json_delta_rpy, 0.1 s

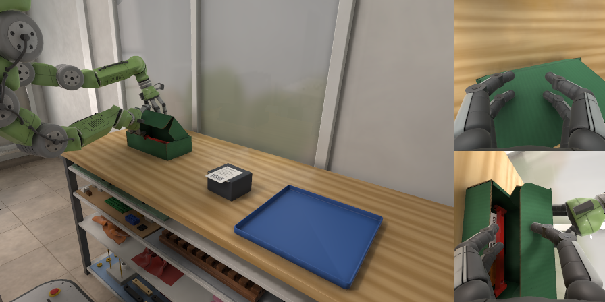R 614 32 156, 82 50 -29, 32 1 95, 52, tips 19 -58 147, 18 10 146, -18 66 148, -18 -56 146. L 730 51 151, 22 -28 -93, -20 -95 24, 50, tips 19 33 147, 18 -33 147, -18 -34 146, -18 33 146. Base. Camera -180 -1052 508, 75 56 -36, 61 -79 3

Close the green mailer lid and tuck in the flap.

{"right": {"position": {"x": -0.5, "y": 0.1, "z": -1.1}, "rotation": {"roll": -1.6, "pitch": 2.5, "yaw": -2.7}, "grip": 0.40}, "left": {"position": {"x": -0.6, "y": -0.4, "z": -0.4}, "rotation": {"roll": 0.1, "pitch": -0.3, "yaw": 0.1}, "grip": 0.40}}
